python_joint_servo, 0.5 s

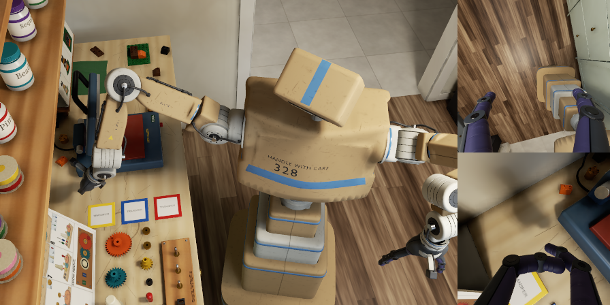R joints 5 123 -43 113 -57 -12 -54, 153 -709 70, -12 -52 -85, -95 32 -6, 0, tips 0 29 105, 0 26 146. L joints 143 36 -116 110 -84 40 -113, 351 279 227, 0 0 -100, 0 -100 0, 126, tips 0 75 146, 0 -74 147. Torso joints 435. Base. Camera 893 -146 1356, -59 -7 -80, -13 99 1
right.servo_j([0.079, 2.145, -0.752, 1.978, -0.998, -0.204, -0.942])
right.gripper.move(0.000)
right.move_thumb(0.000, 0.029, 0.105)
right.move_index(0.000, 0.026, 0.146)
left.servo_j([2.503, 0.622, -2.021, 1.912, -1.460, 0.696, -1.978])
left.gripper.move(0.126)
left.move_thumb(0.000, 0.075, 0.146)
left.move_index(0.000, -0.074, 0.147)
torso.move(0.435)
base.move(0.000, 0.000, 0.000)

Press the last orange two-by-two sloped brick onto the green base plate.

right.servo_j([-0.013, 2.089, -0.867, 1.811, -0.694, -0.354, -1.692])
right.move_thumb(0.000, 0.029, 0.104)
left.servo_j([2.503, 0.622, -2.021, 1.912, -1.460, 0.696, -1.979])
